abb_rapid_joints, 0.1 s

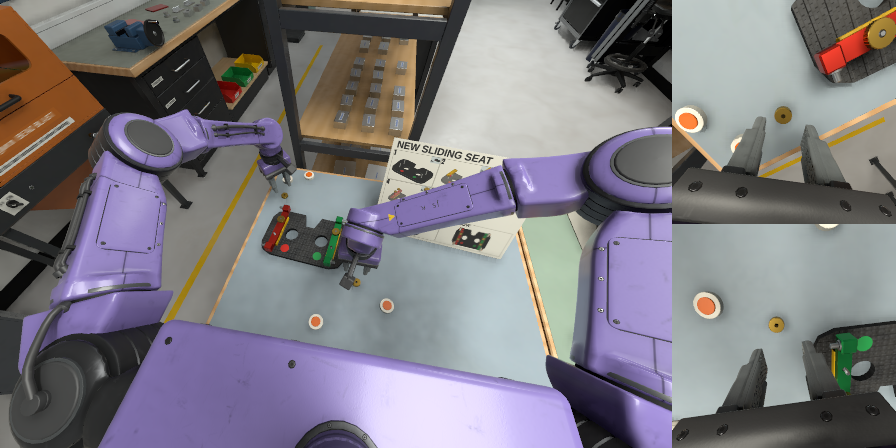R joints 113 14 57 118 81 66 -100, 346 -9 97, 0 0 -100, 4 100 0, 42. L joints 107 24 31 62 -26 -67 80, 622 289 69, -1 0 -100, -72 70 0, 42. Torso joints 824. Base. Head 9 58. Camera 118 11 675, 52 8 -85, 16 -99 0
T_ROB_R: MoveAbsJ [113.4,13.9,56.6,118.4,81.2,65.5,-100.2], vmax, fine, tool0;
T_ROB_R: g_MoveTo 41.7;
T_ROB_L: MoveAbsJ [106.7,23.6,30.9,61.9,-26.3,-66.9,79.6], vmax, fine, tool0;
T_ROB_L: g_MoveTo 41.7;
Set_torso [823.7];
Set_base [0.0,0.0,0.0];
Set_head [9.0,58.1];

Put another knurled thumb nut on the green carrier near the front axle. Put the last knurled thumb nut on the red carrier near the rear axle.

T_ROB_R: MoveAbsJ [113.2,13.4,54.0,120.7,79.6,62.1,-122.8], vmax, fine, tool0;
T_ROB_L: MoveAbsJ [102.9,22.7,31.1,59.4,-27.2,-64.3,79.7], vmax, fine, tool0;
Set_torso [824.8];
